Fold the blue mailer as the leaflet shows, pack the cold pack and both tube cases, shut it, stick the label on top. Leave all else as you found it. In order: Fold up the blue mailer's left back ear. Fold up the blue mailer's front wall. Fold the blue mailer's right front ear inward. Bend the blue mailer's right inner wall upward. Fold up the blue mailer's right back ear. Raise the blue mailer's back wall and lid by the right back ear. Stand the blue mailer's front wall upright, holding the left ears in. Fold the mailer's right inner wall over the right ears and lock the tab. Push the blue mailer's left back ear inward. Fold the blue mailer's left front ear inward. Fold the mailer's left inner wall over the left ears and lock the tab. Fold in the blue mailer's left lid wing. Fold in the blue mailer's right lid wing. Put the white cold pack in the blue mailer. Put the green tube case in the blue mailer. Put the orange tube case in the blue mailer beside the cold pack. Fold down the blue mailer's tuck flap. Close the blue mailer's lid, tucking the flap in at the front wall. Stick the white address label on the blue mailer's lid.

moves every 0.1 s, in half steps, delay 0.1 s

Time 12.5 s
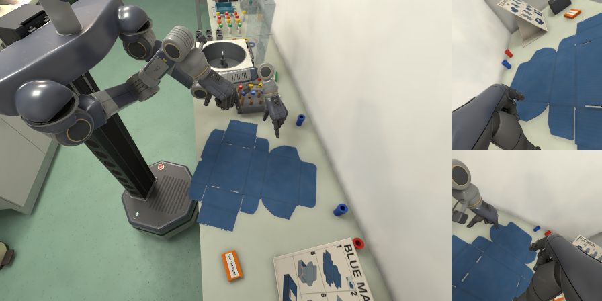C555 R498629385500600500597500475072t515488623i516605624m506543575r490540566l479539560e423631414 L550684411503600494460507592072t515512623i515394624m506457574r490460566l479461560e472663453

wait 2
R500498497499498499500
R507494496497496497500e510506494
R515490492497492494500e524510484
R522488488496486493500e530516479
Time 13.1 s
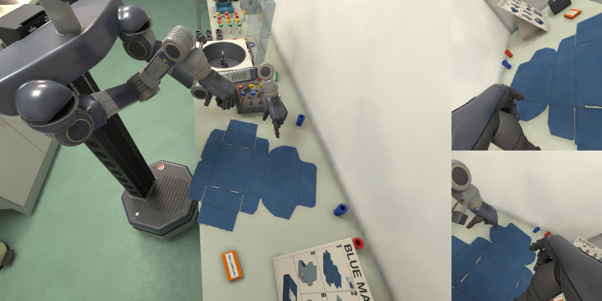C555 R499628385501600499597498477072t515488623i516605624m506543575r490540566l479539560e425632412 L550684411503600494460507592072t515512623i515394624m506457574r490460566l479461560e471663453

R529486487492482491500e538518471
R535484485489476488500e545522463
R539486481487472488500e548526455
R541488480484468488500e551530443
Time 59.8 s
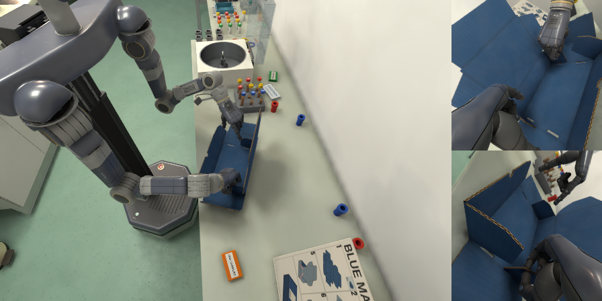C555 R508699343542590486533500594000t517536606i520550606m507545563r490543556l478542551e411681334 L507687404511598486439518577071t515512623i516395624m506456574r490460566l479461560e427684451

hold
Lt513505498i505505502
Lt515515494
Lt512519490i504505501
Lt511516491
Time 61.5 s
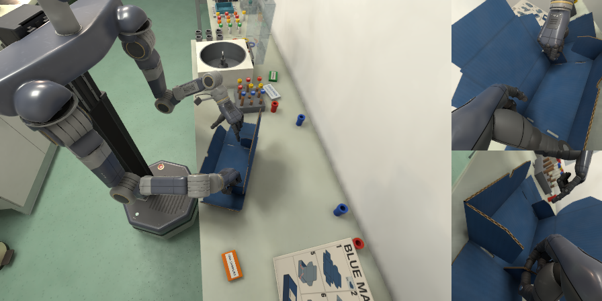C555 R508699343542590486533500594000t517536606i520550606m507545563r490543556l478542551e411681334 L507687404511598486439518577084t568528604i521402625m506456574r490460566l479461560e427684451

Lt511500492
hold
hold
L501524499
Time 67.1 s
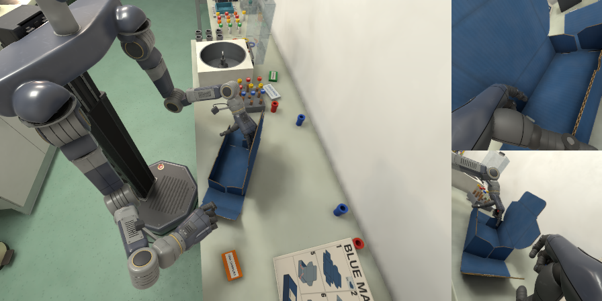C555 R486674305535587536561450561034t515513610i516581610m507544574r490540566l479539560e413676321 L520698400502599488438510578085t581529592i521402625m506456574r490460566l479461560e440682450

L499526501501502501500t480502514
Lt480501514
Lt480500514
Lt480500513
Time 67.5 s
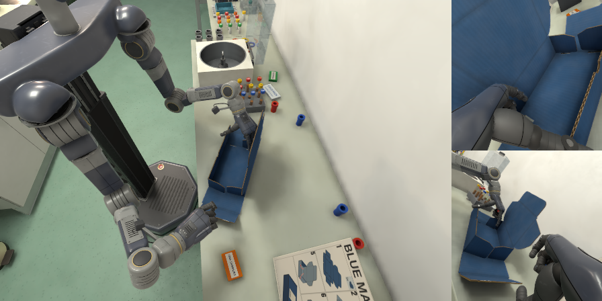C555 R486674305535587536561450562034t515513610i516581610m507544574r490540566l479539560e413676321 L520698400500599489438509578085t578529595i521402625m506456574r490460566l479461560e440682450

hold
hold
L501526504501502499500
L501526504501502501500
L501526504501504501500
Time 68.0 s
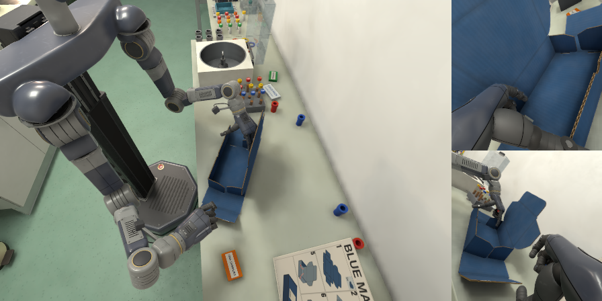C555 R486674305535587536561450562034t515513610i516581610m507544574r490540566l479539560e413676321 L519698400498599490438507578086t575529597i521402625m506456574r490460566l479461560e441681450

L501526504503504503500t477503511
Lt477502511
Lt480500510
Lt482498510
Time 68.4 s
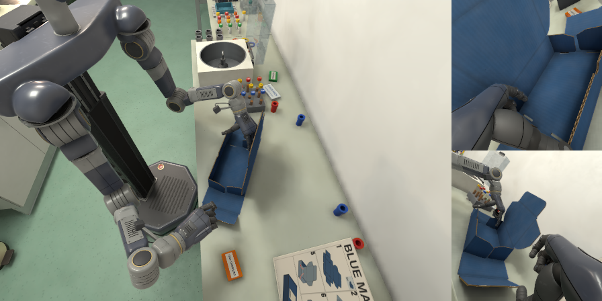C555 R486674305535587536561450562034t515513610i516581610m507544574r490540566l479539560e413676321 L519698400496599490438505578089t567532601i521402625m506456574r490460566l479461560e442681450

Lt484496510
Lt485495510
hold
hold
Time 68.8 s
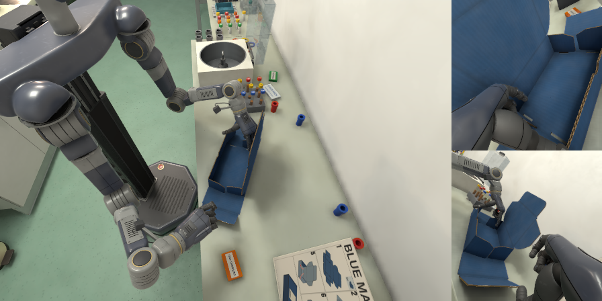C555 R486674305535587536561450562034t515513610i516581610m507544574r490540566l479539560e413676321 L519697400496599491438505578089t563533602i521402625m506456574r490460566l479461560e443681450

hold
L501528504
hold
hold
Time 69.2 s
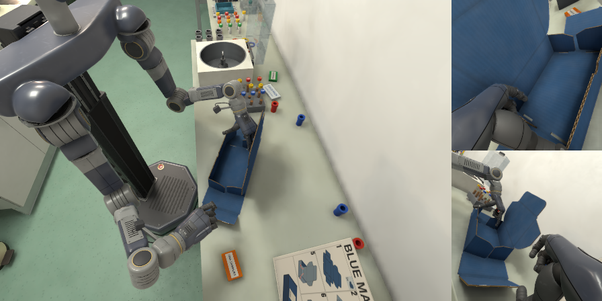C555 R486674305535587536561450562034t515513610i516581610m507544574r490540566l479539560e413676321 L519697400496599491438504579088t563532602i521402625m506456574r490460566l479461560e443681450

L503528503499500496500
L503528503497500494500
L503528503497500494500
Lt478500510
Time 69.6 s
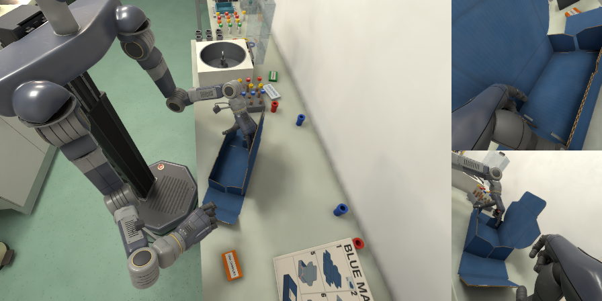C555 R486674305535587536561450562034t515513610i516581610m507544574r490540566l479539560e413676321 L519697400496599490438505578088t564532602i521402625m506456574r490460566l479461560e442681450

Lt478499510
Lt477498510
Lt480497510
L503528503498502491500t505493503
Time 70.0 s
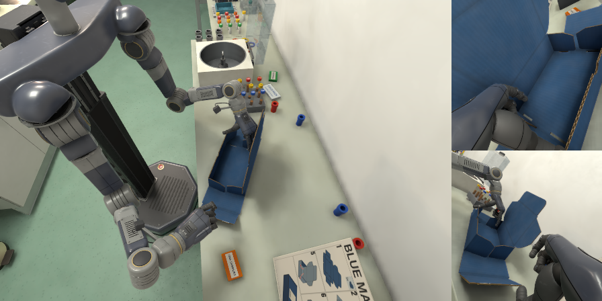C555 R486674305535587536561450562034t515513610i516581610m507544574r490540566l479539560e413676321 L519697400495599491438504578090t559533603i521402625m506456574r490460566l479461560e443681450

Lt505492504
Lt505491504
Lt505491503
Lt504492502
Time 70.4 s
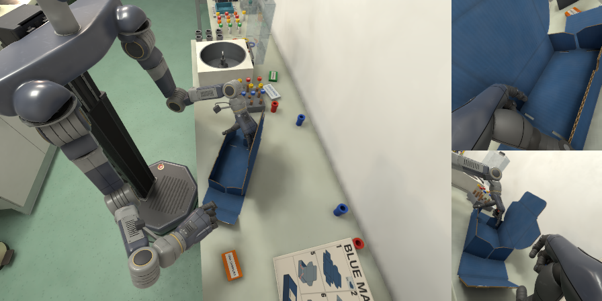C555 R486673305535587535561450562034t515513610i516581610m507544574r490540566l479539560e413676321 L520698401497599490439506579085t570529601i521402625m506457573r490460566l479461560e442681450

Lt504494501
Lt504495501
hold
hold
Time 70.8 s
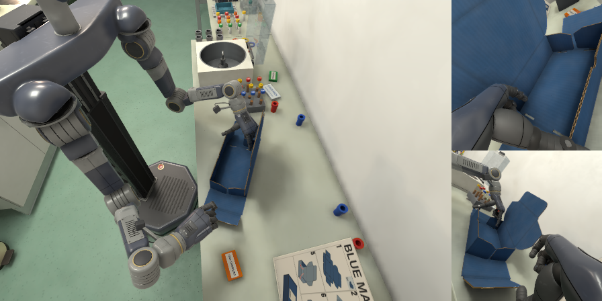C555 R486674305535587536561450562034t515513610i516581610m507544574r490540566l479539560e413676321 L520698401499599489440508579083t576527598i521402625m506457572r490460566l479461560e441681450

hold
hold
R517512534497496503500t501504497i501496498
R532524568496492504500t500505500i500494499r500500499l500500499
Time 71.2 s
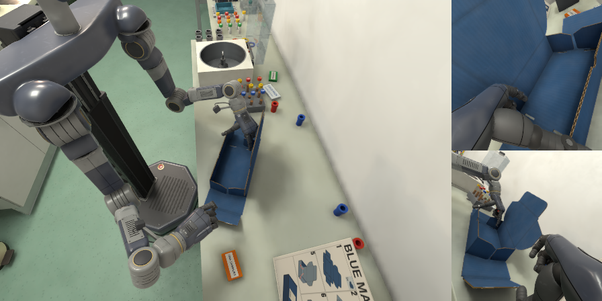C555 R487675308534587535561451563033t515514609i516580610m507544574r490540566l479539560e413677322 L520698401499599489440508579083t576527598i521402625m506457572r490460566l479461560e441681450

R535528581494492505500t500502498i500497498r499500500l501500500
R535528578494492505500t500504499i500497499r500500499
R535528578494490505500t501500498i500500499r500500501
R534530577494490505500
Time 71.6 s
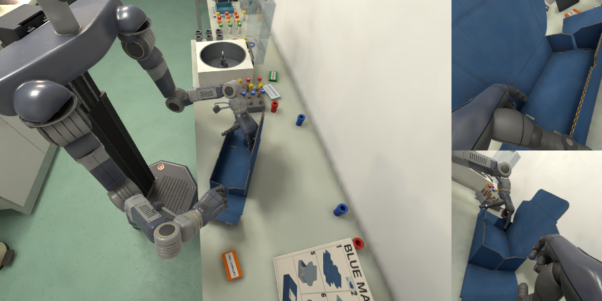C555 R495681326528590533558457569026t516518607i516575608m507544574r490540566l479539559e413679328 L520698401499599489440508579083t577527598i521402625m506457572r490460566l479461560e441681450

R527534570494494505500i500501500
R522542561494496505500
R518546553493498504500
R514550546493500504500 L495524497
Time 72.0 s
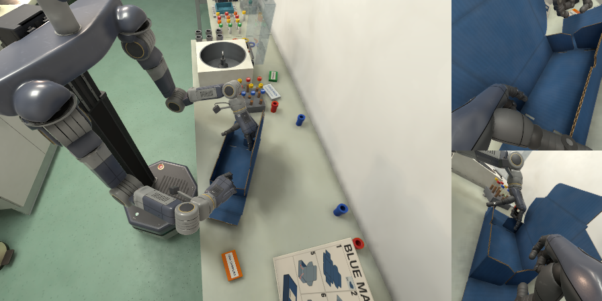C555 R500690340523593529557463573028t516517607i516576608m507544574r490540566l479539560e412680332 L520698401499599489440508579083t577527598i521402625m506457572r490460566l479461560e441681450

R512546538496500504500
R510536529
R506520519
R504508513
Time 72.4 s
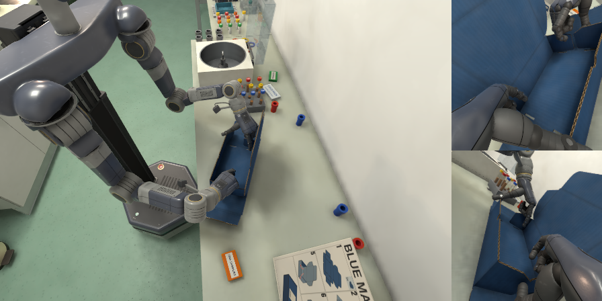C555 R502697346521594527558465574028t516517607i516576608m507544574r490540566l479539560e411681335 L520698401499599489440508579083t577527598i521402625m506457572r490460566l479461560e441681450

R504500510
R504500510
R502500509
R501498507t500501500
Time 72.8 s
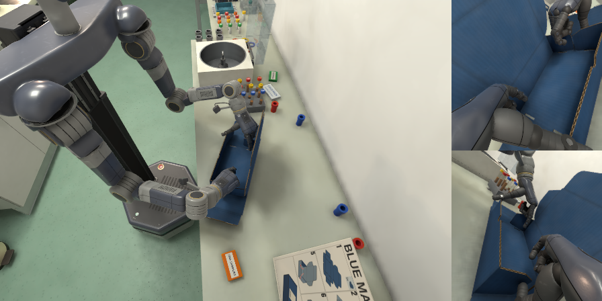C555 R503698349521594527557465574028t516517607i516576608m507544574r490540566l479539560e411681336 L520698401499599489440508579083t577527598i521402625m506457572r490460566l479461560e441681450

R497482494
R494464478t500501500
R492442467501500499500
R491426463503500497500
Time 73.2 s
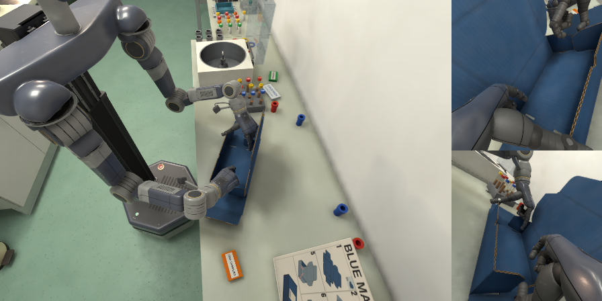C555 R502690345522594528557465574027t516518607i516576608m507544574r490540566l479539560e413680334 L520698401499599489440508579083t577527598i521402625m506457572r490460566l479461560e441681450

R486430454504502496500
R482446441506504495500t500499500
R475466423507506496500
R470482409509506495500
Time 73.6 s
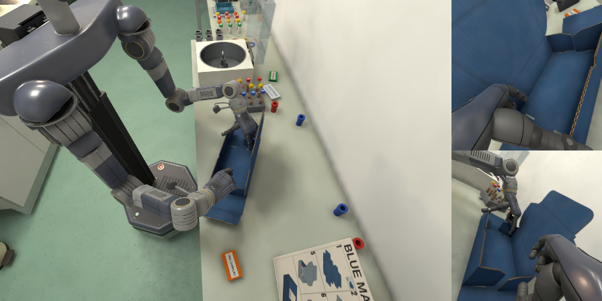C555 R497677332526592531558460571027t516517607i516576608m507544574r490540566l479539560e415678329 L520698401499599489440509579083t577527598i521402625m506457572r490460566l479461560e441681450

R469488405507506493500
R469488405507508493500
R469490405507508493500
R470490412507506493500
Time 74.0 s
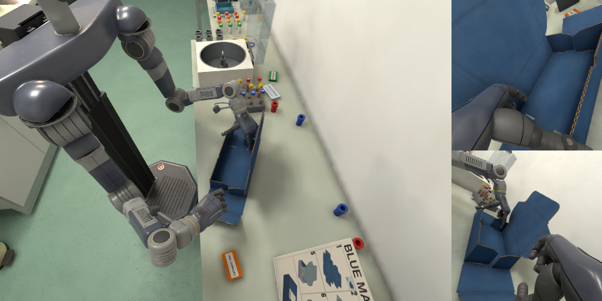C555 R491675311533588535559452565028t516517607i516576608m507544574r490540566l479539560e415676322 L520698401499599489440508579083t577527598i521402625m506457572r490460566l479461560e441681450

R482494447
R495498483500502500500
hold
hold
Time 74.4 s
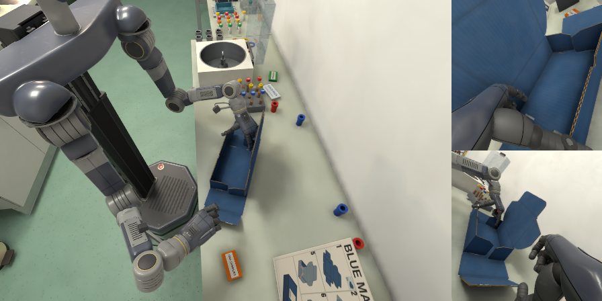C555 R488674304535587536560450563028t516517607i516576608m507544574r490540566l479539560e415675320 L520698401499599489440508579083t577527598i521402625m506457572r490460566l479461560e441681450

hold
hold
R500500500
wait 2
R515510535499492501500
R531522571497484503500
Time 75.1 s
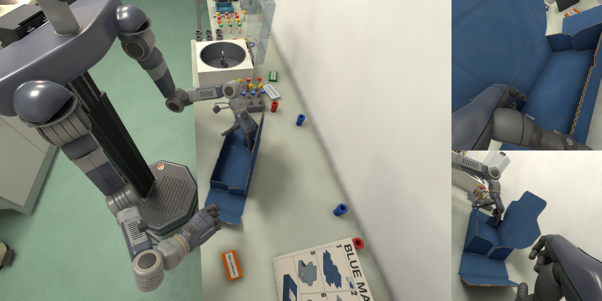C555 R489674307534587536559451564028t516517607i516576608m507544574r490540566l479539560e415675320 L520698401499599489440508579083t577527598i521402625m506457572r490460566l479461560e441681450

R539526586496480504500
R541526584496480504500
R539526583496480504500
R537526580496480504500
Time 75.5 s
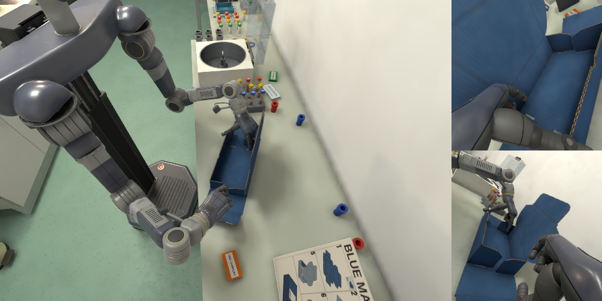C555 R498680326525589538549455574028t516517607i516576608m507544574r490540566l479539560e418676325 L520698401499599489440508579083t577527598i521402625m506457572r490460566l479461560e441681450

R533534570494478503500
R528544558494474503500
R526550550493470504500e527484492
R523552544493470504500
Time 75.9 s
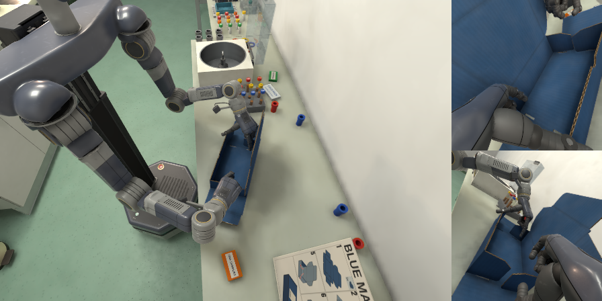C555 R504689340515592537534460585028t516517607i516576608m507544574r490540566l479539560e424673325 L520698401500599489440508579083t577527598i521402625m506457572r490460566l479461560e441681450

R519548534496480501500
R515538526497490500500
R509522519
R506506513500498500500
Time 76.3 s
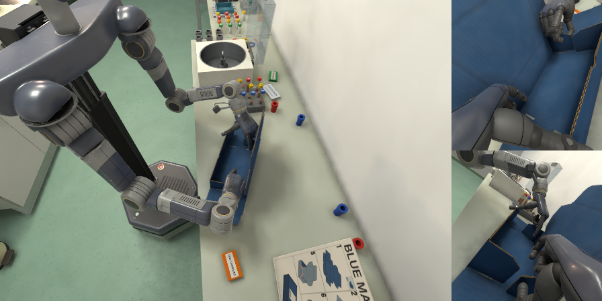C555 R507698346510593536526463589028t516517607i516576608m507544574r490540566l479539560e428671325 L520698401500599489440509579083t577527598i521402625m506457572r490460566l479461560e441681450

R505502512
R504498510t500501500
R496482498501504499500
R487462482501508499500
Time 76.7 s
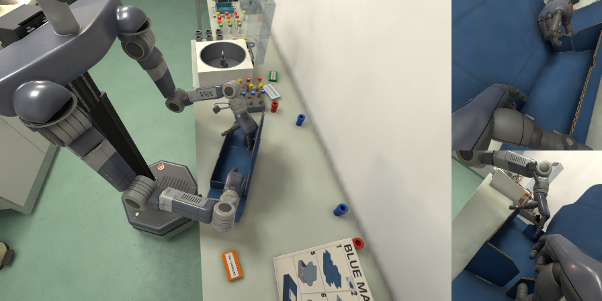C555 R507696347511593536526462589028t516517607i516576608m507544574r490540566l479539560e428672326 L520698401499599489440508579083t577527598i521402625m506457572r490460566l479461560e441681450

R481440469504518499500
R478428463509524498500
R476430455510526496500
R472444445507526496500
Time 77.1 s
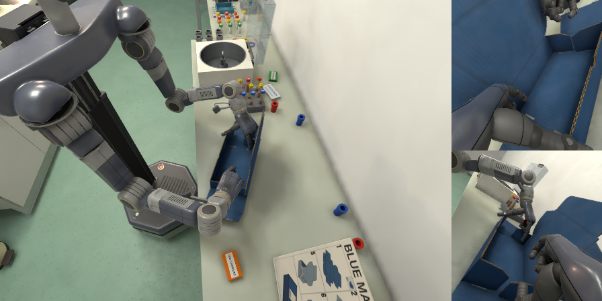C555 R503682339519590539539457582027t516518607i516576608m507544574r490540566l479539560e423674326 L520698401500599489439508579083t578527598i521402625m506457572r490460566l479461560e441681450

R469464429506524497500
R464480414506522497500
R461488409506522497500
R460490407503522497500
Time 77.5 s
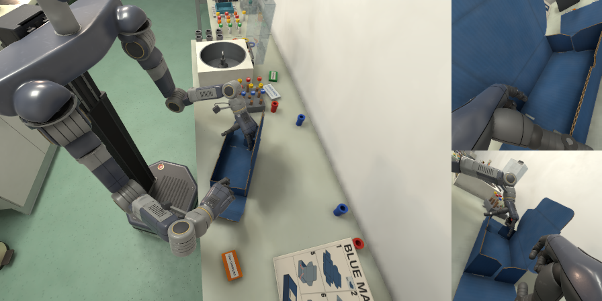C555 R496676324527588538550453573027t516518607i516576608m507544574r490540566l479539560e419675324 L520698401500599489439508579083t578527598i521402625m506457572r490460566l479461560e441681450

R461490409503520497500
R464488414503518497500
R477494448503512500500
R494498484
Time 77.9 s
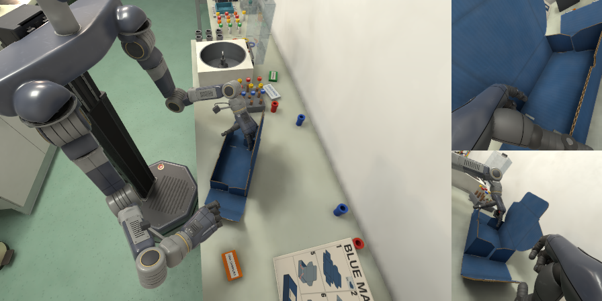C555 R488674305535587536560450563027t516518607i516576608m507544574r490540566l479539560e415675320 L520698401500599489439508579083t578527598i521402625m506457572r490460566l479461560e441681450

R501500499500500500500
R501500501
hold
Rt500498503i499503505
Rt501491512i498512514
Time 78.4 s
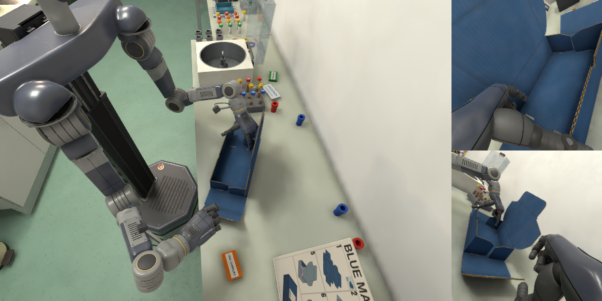C555 R488674304535586536560450562028t516517607i516577609m507544574r490540566l479539560e415675319 L520698401500599489439508579083t578527598i521402625m506457572r490460566l479461560e441681450

Rt501481517i499523516
Rt498475512i500524509
Rt499481505i501515502
Rt499489500i501506499
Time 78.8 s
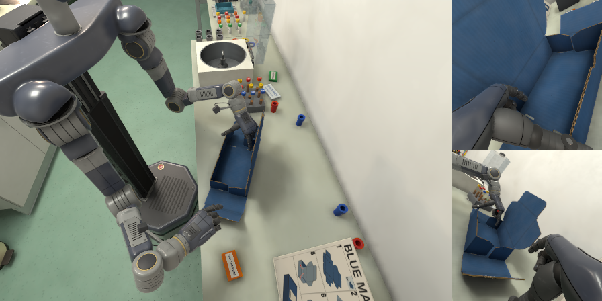C555 R488674304535587536560450562066t516492624i515604624m507544574r490540566l479539560e415675319 L520698401500599489439508579083t578527598i521402625m506457572r490460566l479461560e441681450

Rt499495499
hold
hold
R495530486496504504500t500508501i500496500
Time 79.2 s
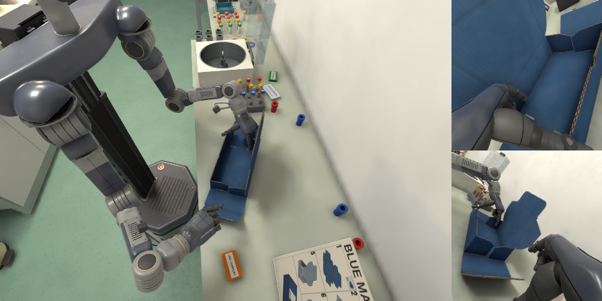C555 R488674304535587536560450562070t515488623i515602625m507544574r490540566l479539560e415675319 L520698401500599489439508579083t578527598i521402625m506457572r490460566l479461560e441681450

R487558471491506508500t500517501i500489500
R483568466491506511500
R485566468489508512500t500513500i500494499
R487564471489508512500t500514500i500491499
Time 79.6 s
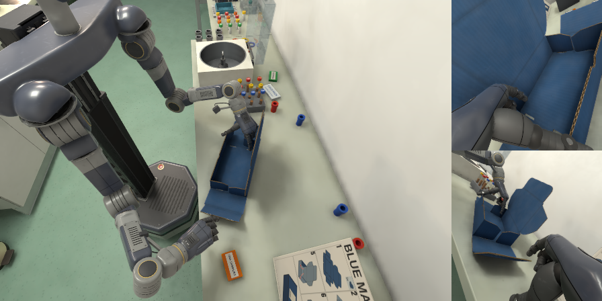C555 R485687297530591528567459562047t515505624i515590625m507544574r490540566l479539560e412676320 L520698401500599489439508579083t578527598i521402625m506457572r490460566l479461560e441681450

R490560480490506509500t500508500i500488500
R500554503494504505500t500506500i500489500
R511546528497502503500t500503500i500495500
R519528548t500503500i500497500r500500499
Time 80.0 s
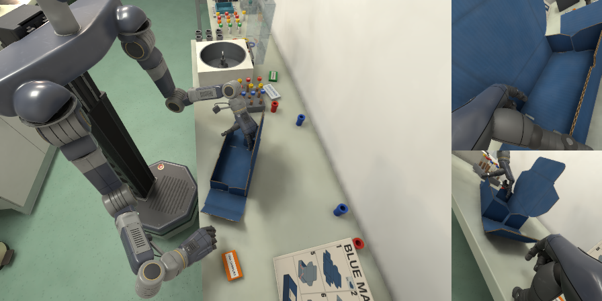C555 R484699296526594524570465562033t515514624i515579625m507544574r490540566l479539560e410677321 L520698401500599489439508579083t578527598i521402625m506457572r490460566l479461560e441681450

R521510559502500496500t501514498i501487498m500500498r500500498l500501498
R521500559509500489500t500502500i500497500m499500500r500500499l500501500
R520494555517500483500t500498500i500502500r500500501
R518482551521500476500i499507501r500500501l500500501
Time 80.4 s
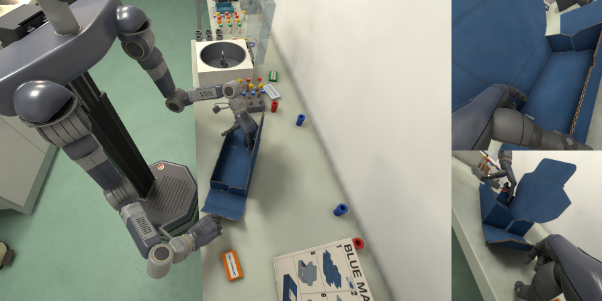C555 R489700309533590529567456559024t515519624i516573625m506544573r490540565l479540559e407681330 L520698401500599489439508579083t578527598i521402625m506457572r490460566l479461560e441681450

R517472549523500474500i499505500m500500501
R517470549523500474500i499503500
R520474552521500476500
R520476555520500477500i500502500
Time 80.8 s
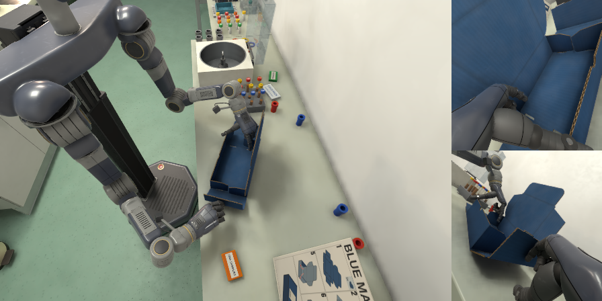C555 R493694319547578542558437551029t515516624i515577625m506544574r490540566l479539559e405682335 L520698401500599489439508579083t578527598i521402625m506457572r490460566l479461560e441681450

R521480559518500481500
R522484564512500487500
R523488565508500491500
R521496562504498496500i500502501
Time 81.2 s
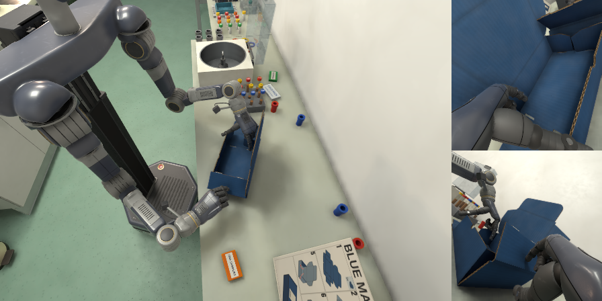C555 R498689335557565550549424543030t515516624i515578625m506544574r490540566l479539559e400684342 L520698401500599489439508579083t578527598i521402625m506457572r490460566l479461560e441681450

R520502555500494500500
R516504542494490505500
R513504526488486511500t500502500i500499500
R510504518482482516500t501509500i501492499m500500499r500500499l500500499
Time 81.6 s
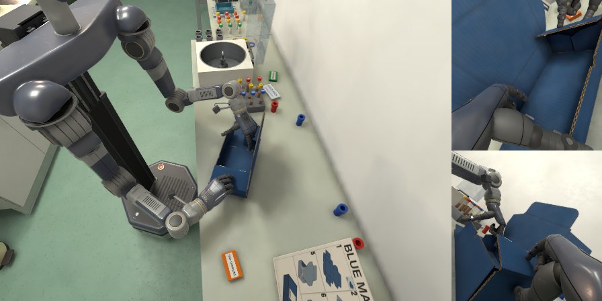C555 R501689344551569551548427549032t514514624i515580626m506544574r490540566l479539559e402684341 L520698401500599489439508579083t578527598i521402625m506457572r490460566l479461560e441681450

R508506515478482520500m500500497r500500497l500500498
R508506515476482521500l500500497
R508506515478480520500m500500497r500500497
R506506513476480518500m500500497l500500498e534486467
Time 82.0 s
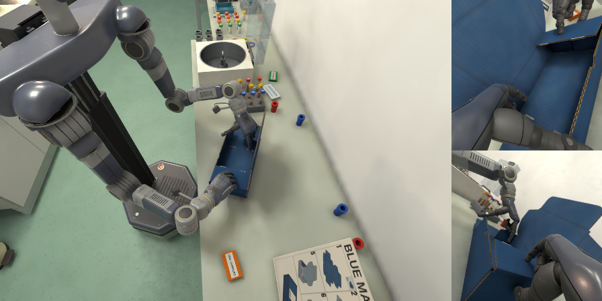C555 R502690345534583544549444567030t513515624i515575625m506544571r490540563l478540557e409682336 L520698401500599489440508579083t577527598i521402625m506457572r490460566l479461560e441681450

R506508513476480518500t502509499i501498500m500500497r500501498l500501498
R505508512478480517500m500500497r500501498l501501498
R504508513478482514500t501507499i500501500m500500497r500501498l501501498
R502506509485488510500t501506500i500502500m500500499
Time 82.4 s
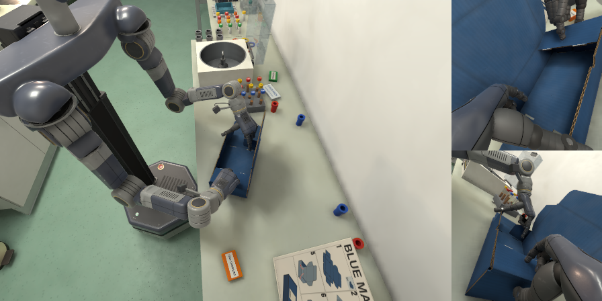C555 R502691347518593532545463581030t514514624i515574625m506544567r490541561l479541554e417678330 L520698401500599489440508579083t577527598i521402625m506457572r490460566l479461560e441681450

Rt501505500l500499500
R501504504499500501500i500502500m500500502r500500501l500499501
Rt501507499i500499500
Rt502512499i500497500m501500500r499500500
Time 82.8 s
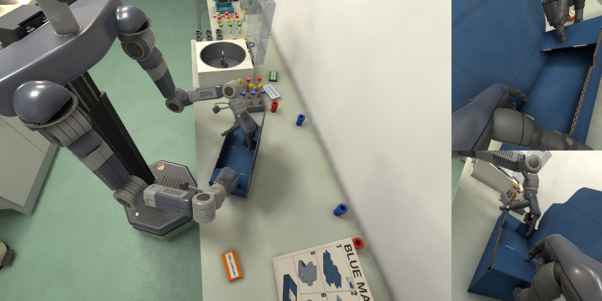C555 R502691347516594530544466583032t514513624i515576625m506544568r490541561l479540555e418677329 L520698401500599489439508579083t578527598i521402625m506457572r490460566l479461560e441681450

Rm500500499 Lt510499492m500500501
Lt512500488
Rt502510499l500501499 Lt513499486m500500501
Lt512498486
